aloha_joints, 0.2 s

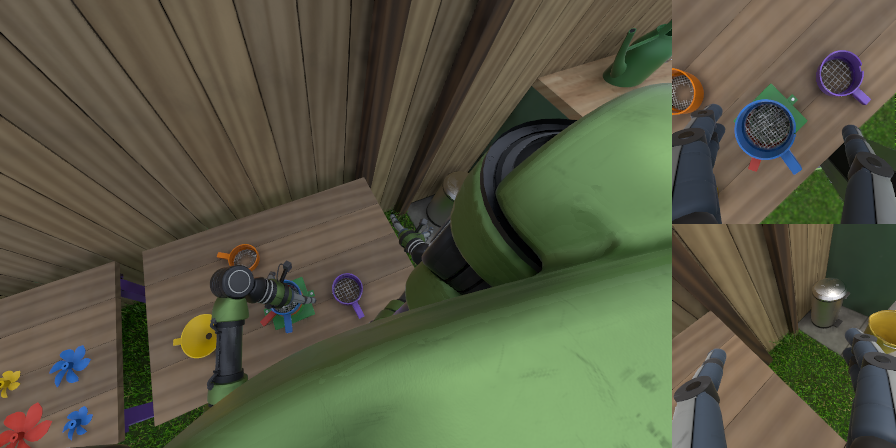R joints 71 -26 98 72 -64 21, 316 -484 125, 55 -59 -60, -78 -62 -10, 126, tips 0 -75 146, 12 74 147, -12 74 147. L joints -26 -18 121 45 -107 64, 297 8 206, 18 -27 -95, -84 -55 0, 126, tips 0 75 146, 12 -74 147, -12 -74 147. Torso joints 722. Base. Camera 85 -30 987, 39 -22 -90, -49 -87 0
[-0.450, -0.312, 2.117, 0.785, -1.860, 1.122, 1.00, 0.000, 0.075, 0.146, 0.012, -0.074, 0.147, -0.012, -0.074, 0.147, 1.246, -0.453, 1.717, 1.262, -1.110, 0.365, 1.00, 0.000, -0.075, 0.146, 0.012, 0.074, 0.147, -0.012, 0.074, 0.147, 0.722, 0.000, 0.000, 0.000]

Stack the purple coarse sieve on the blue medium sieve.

[-0.662, -0.283, 2.026, 0.778, -1.668, 1.204, 1.00, 0.000, 0.074, 0.146, 0.012, -0.073, 0.147, -0.012, -0.073, 0.147, 1.246, -0.453, 1.718, 1.262, -1.110, 0.366, 1.00, 0.000, -0.075, 0.146, 0.012, 0.074, 0.147, -0.012, 0.074, 0.147, 0.722, 0.000, 0.000, 0.000]
